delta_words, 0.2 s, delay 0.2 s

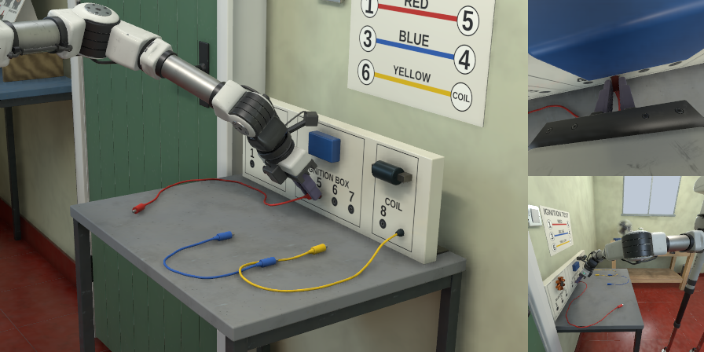R 102 555 1633, 53 77 35, 56 0 -83, 12. Base. Camera 1405, 1 31 95, 100 -2 0

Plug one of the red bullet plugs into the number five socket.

R left 1 near 1 tipaway 0 open 17 B500500500
